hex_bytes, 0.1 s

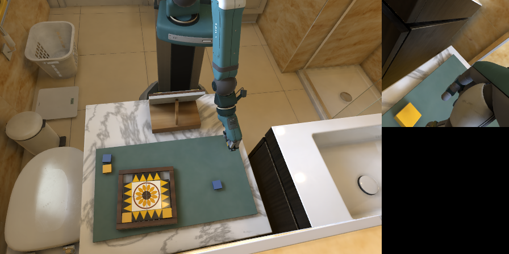R 214 756 371, 2 100 -3, 31 -3 -95, 25, tips 16 19 125, 15 75 126, 6 43 74. Base. Camera 822, 8 87 49, 100 -9 0

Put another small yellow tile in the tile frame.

84A7B782580C86885EBD5800800800800800800800800800800800800
